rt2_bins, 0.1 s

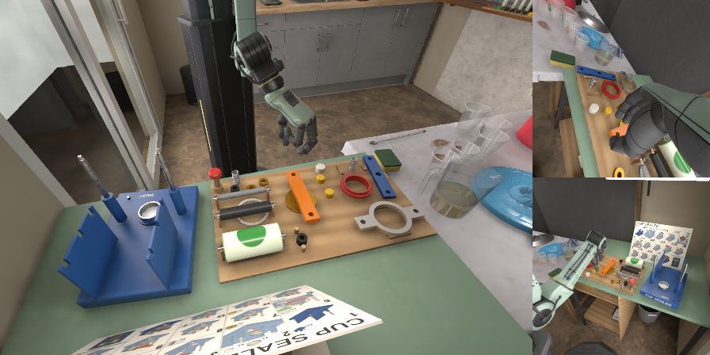R 441 -101 906, -1 -1 -100, 96 28 -1, 37, tips 20 28 148, 31 84 150, 9 84 150, -13 48 80. Camera 851 -519 1328, -57 44 -69, 62 79 -1

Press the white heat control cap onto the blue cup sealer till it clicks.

0 136 142 127 128 128 138 173 128 128 128 128 128 128 128 128 128 128 128 128
